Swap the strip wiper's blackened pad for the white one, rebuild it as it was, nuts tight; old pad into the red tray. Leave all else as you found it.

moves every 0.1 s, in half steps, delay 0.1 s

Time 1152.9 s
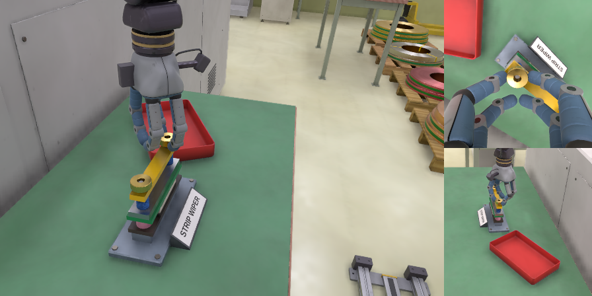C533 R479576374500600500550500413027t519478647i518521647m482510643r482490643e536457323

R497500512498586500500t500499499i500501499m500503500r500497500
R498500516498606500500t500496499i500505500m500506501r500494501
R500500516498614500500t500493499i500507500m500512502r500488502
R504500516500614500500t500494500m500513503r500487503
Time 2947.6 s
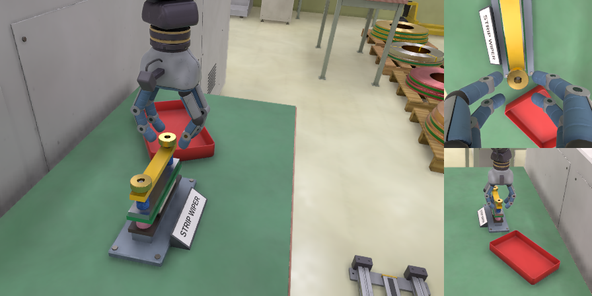C533 R485576380500600500411500545040t519472647i518528646m482528647r482472647e539457325

R513500486500616500500
R508500485500616500500
R504500483498616498500
R502500482498616500500
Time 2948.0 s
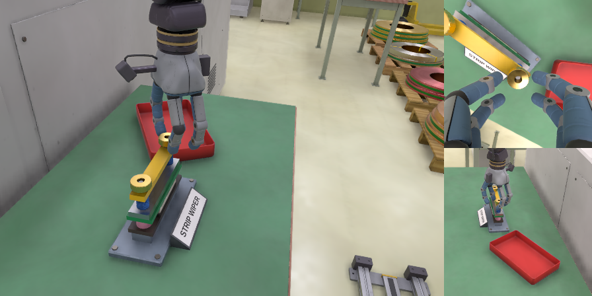C533 R488576377500600500471500596040t519472647i518528646m482528647r482472647e540455323

R498500482498616500500
R496500482500616500500
R492502485500616498500
R490500485498616500500
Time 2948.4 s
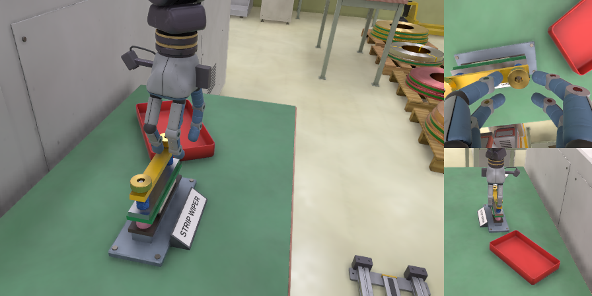C533 R487576374500600500541500591040t519472647i518528646m482528647r482472647e540455322

R487500489498616500500
R485500492500616500500
R481500496500616498500
R482500498498616500500
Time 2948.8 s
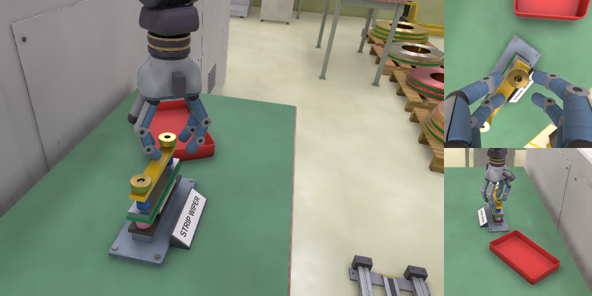C533 R485576372500600500594500533040t519472647i518528646m482528647r482472647e539455321

R482500502498616500500
R484500504500608500500
R491500505500570500500
R496500502500530500500
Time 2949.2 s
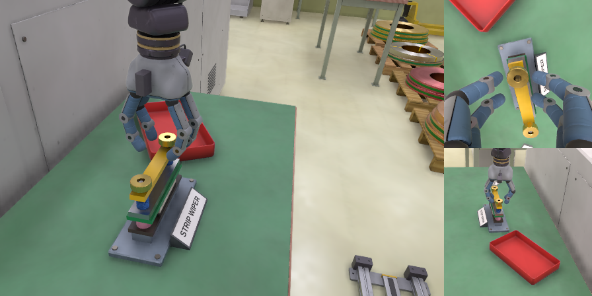C533 R481576372500600500590500456040t519472647i518528646m482528647r482472647e537456321

hold
hold
Rt500502500i500499500m500498500r500502500
Rt500505500i500496500m500495500r500505500
Rt500508500i500492500r500505500
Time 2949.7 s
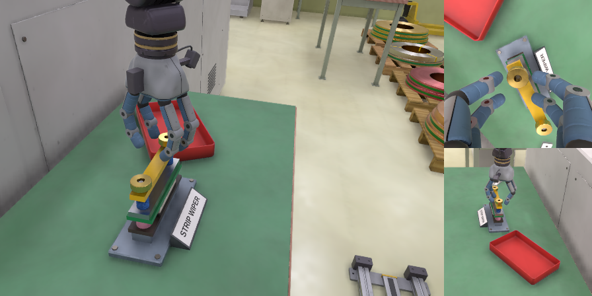C533 R481576372500600500583500445039t519473647i518527646m482527647r482473647e537456322

Rt500505500i500496500m500495500r500505500
Rt500505500i500496500m500495500r500505500
Rt499500500i500496500m500495500r500505500
Rt500503499i500496499m500496499r500504499
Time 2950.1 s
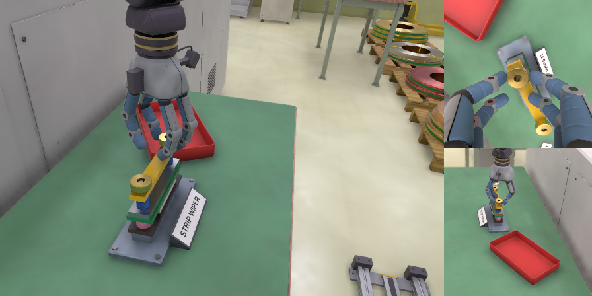C533 R481576372500600500583500445028t519479647i518522646m482521647r482479647e537456322

Rt500507498i500490497m500491497r500509497
Rt500512495i500485494m500487494r500514494
Rt500512496i500484495m500488495
R500500500500498500500t500513496i500483495m500491497r500509497
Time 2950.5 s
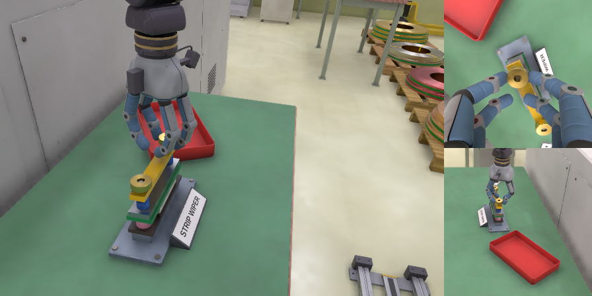C533 R481576372500600500583500445025t519480646i518521646m482513644r482487644e537456322

R502500498500490500500
R504500498500480500500i500483494
R506500497500460500500t500512496m500498499r500502499
R510500497500438500500t500511496i500486495m500500501r500501500
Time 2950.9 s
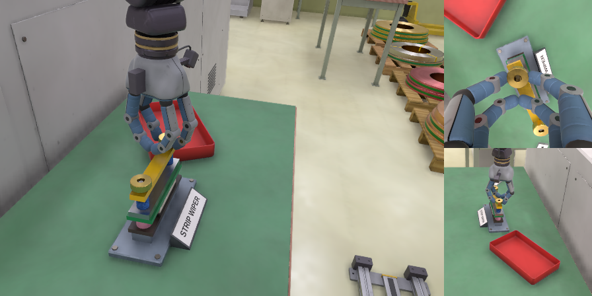C533 R481576372500600500588500453024t519480647i518520646m482507642r482493642e537456321

R514500496500412500500t499509497i500488496m500502501r500498501
R516500498500394500500i500489496m500503501r500497501
R518500502502384500500t499508498i500489497r500497501
R517500506502382502500m500502501
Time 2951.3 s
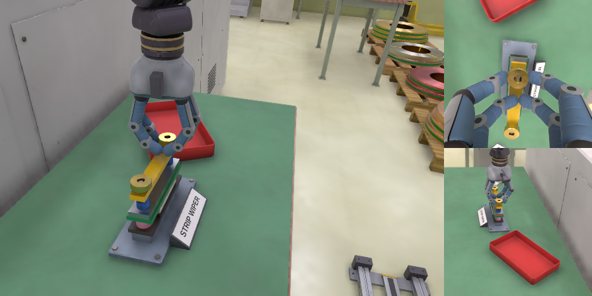C533 R484576371500600500599500514024t519480647i518521646m482509643r482492643e539455321

R515500508500382500500i500490497r500498501
R512500513500382500500
R510500515502380500500t500506498i500490497m500502500r500498501
R508500517502380502500t499505498i500491498m500503501r500497501
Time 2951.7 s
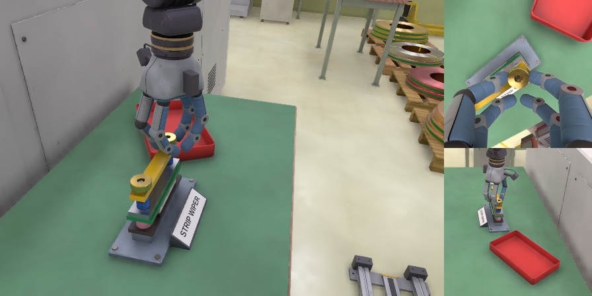C533 R487576373500600500557500582025t519480647i518521647m482510644r482490644e540455322

R506500517500380500500i500493498m500504501r500497501
R500500518500382500500t499504499r500497501
R498500516502382500500t499507498i500490497m500499500r500501500
R494498517502382500500t500509497i500487496m500495498r500504498
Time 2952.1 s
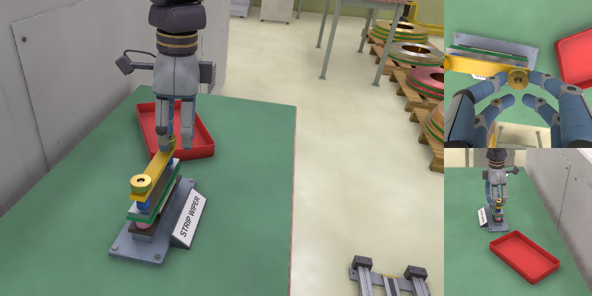C533 R488576376500600500488500599025t519480647i518521647m482514645r482487645e540455323

R489500513502380500500r500505498
R487500514500380500500t500508497i500489496m500498499r500502499
R485500510500382500500t500507498i500491497m500501501r500499501
R485500508502382500500t499507498i500490497m500502501r500498501
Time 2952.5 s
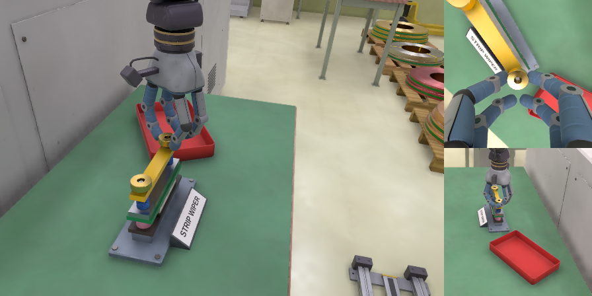C533 R485576379500600500413500549024t519480647i518520646m482510643r482490643e538457325

R482498504502380502500r500499500
R482500498500380500500t499507497i500491497m500502500r500498500
R482500498502382500500t499507498r500499500
R483500492502382500500t499506498i500494498m500502501r500497501
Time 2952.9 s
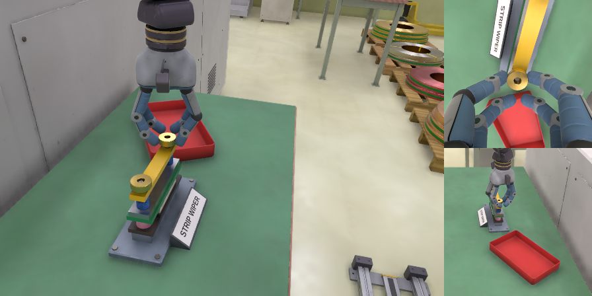C533 R482576380500600500402500479024t519480647i518520646m482511644r482489644e537458326

R485498490502382502500t499507498i500492498m500501500r500499500
R486500487500380500500t499510496i500488496m500496498r500504498
R492500483500380500500t500511496i500487496m500495498r500505498
R492500483500382500500t499512496i500486495m500494498r500506498
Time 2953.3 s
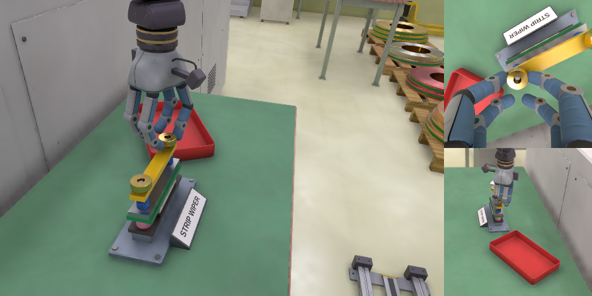C533 R479576378500600500458500409024t519480647i518520646m482511643r482489643e535458325

R498498480500382502500t499510497i500487496m500498500r500502500
R498500482500386502500t499511496i500486495m500498499r500502499
R502500484502404500500
R505500489502428500500t499510496i500488496m500501500r500499500
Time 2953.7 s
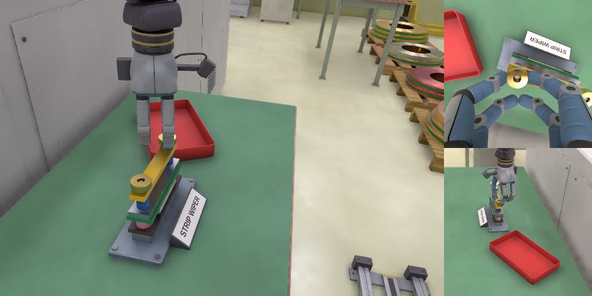C533 R479576375500600500528500404024t519479647i518520646m482508642r482492642e536457323

R503500494500460500500t499510497i501489497m500502501r500498501
hold
Rt500511496i501488496m500500501r500500501
R500500500500500500500
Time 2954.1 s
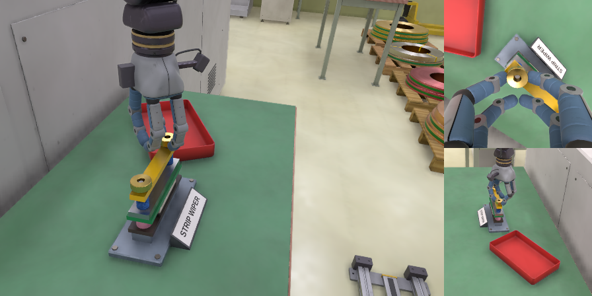C533 R480576373500600500558500418024t519480647i518520646m482509643r482491643e536457322

Rt500508498i500491498m500499500
R500500500500504500500t500502499i500497499m500500499
R500500502500512500500t500499500i500501500m500501500r500499500
R498500504500528500500m500502500
R497500506500546500500t500499500i500501500r500498500
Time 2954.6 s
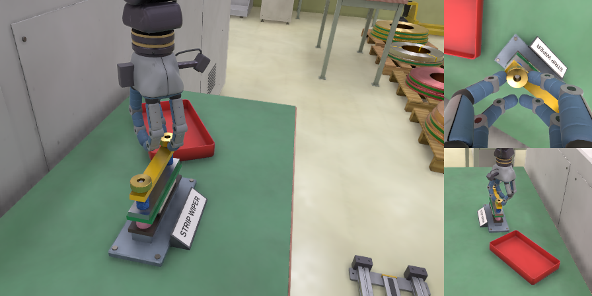C533 R479576373500600500553500415027t519478647i518521646m482509643r482492643e536457322

R497500510500570500500i500501500m500502500r500498500
R498500514498592500500t500497500i500503500m500504500r500496500
R500500516498606500500t499494500i500506500m500511502r500489502
R502500516500608500500i500506500m500514503r500486503
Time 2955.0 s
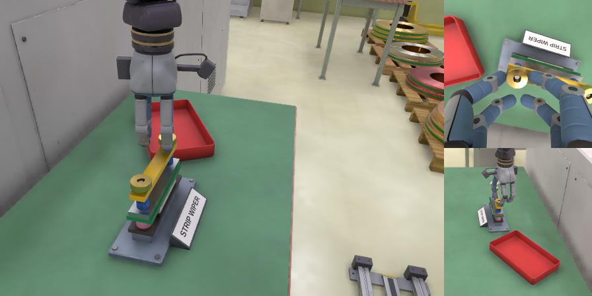C533 R479576376500600500493500400033t519475647i518524647m482513643r482487643e535458324

R506500515500608500500t500497500i500504500m500513503r500487503
R508500513498608500500m500509502r500491502
R510500513498608500500m500505501r500495501
R511500511498608498500r500497500
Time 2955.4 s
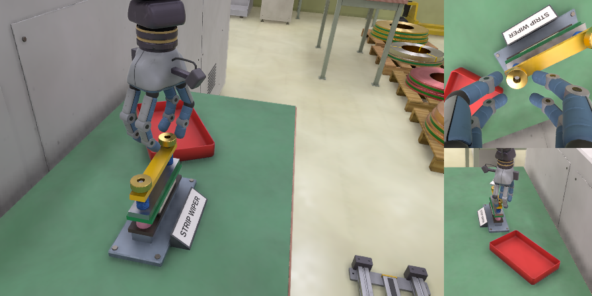C533 R480576379500600500426500433040t519472647i518528647m482526646r482474647e536458325

R515500508500608498500m500502500r500498500
R517500504500608500500
R516500502500608500500
R516502500498608500500
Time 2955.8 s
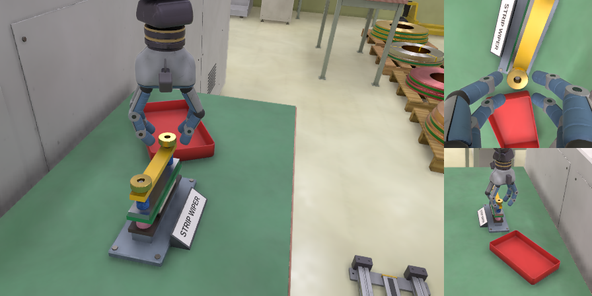C533 R483576380500600500400500492040t519472647i518528647m482528646r482472646e537458326

R516500496498608500500
R515500492500608500500
R513500490500608500500
R509500489500600500500
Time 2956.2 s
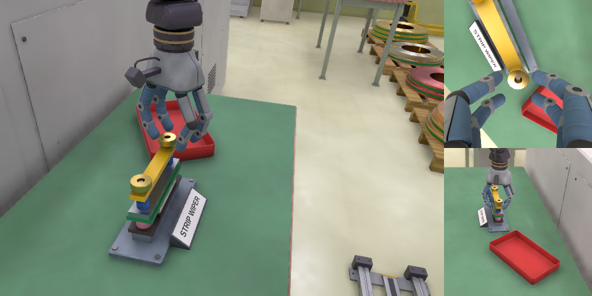C533 R486576379500600500429500570040t519472647i518528647m482528646r482472646e539456324

R507500493498566500500
hold
R500500500
hold
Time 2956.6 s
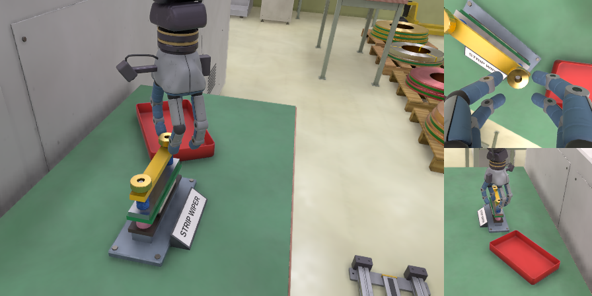C533 R487576378500600500452500588040t519472647i518528647m482528646r482472646e540456324

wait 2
Rt500505499i500496500m500497500r500503500
Rt500506499i500495500m500493500r500505500
Ri500495500m500490500
Rt500505500i500495500m500496500r500505500
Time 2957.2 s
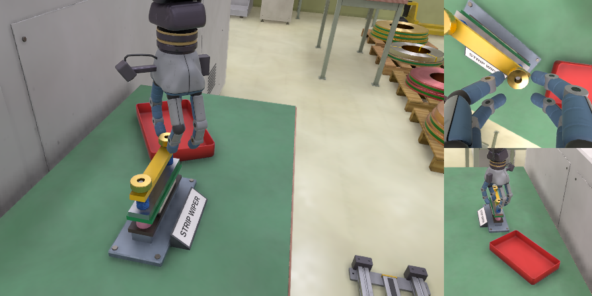C533 R487576378500600500451500587032t519476646i518525647m482524646r482475646e540456324

Ri500495500m500495500r500505500
Rt500504500i500495500r500505500
Rt500502499i500496499m500496499r500503499
Rt500506498i500490496m500491497r500508497
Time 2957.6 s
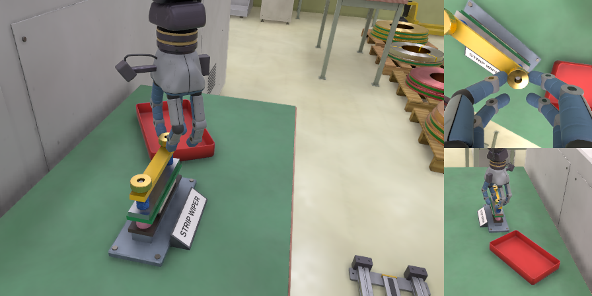C533 R487576378500600500451500587026t519479647i518522647m482519646r482481646e540456324

Rt500510496i500483493m500485494r500513494
Rt500511496r500512495
R500500500500496500500t500512496i500483494m500490497r500510497
R500500502500486500500m500496499r500504499
